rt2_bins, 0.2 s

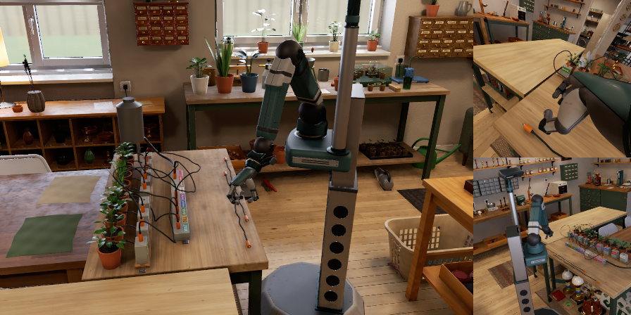R 257 471 152, -21 40 -89, 83 56 6, 18, tips 17 24 107, 17 70 108, 6 43 74. Base. Camera -10 1789 909, 20 -90 -39, -98 -22 1

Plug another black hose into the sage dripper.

0 122 132 92 124 125 134 207 128 128 128 128 128 128 128 128 128 128 128 128
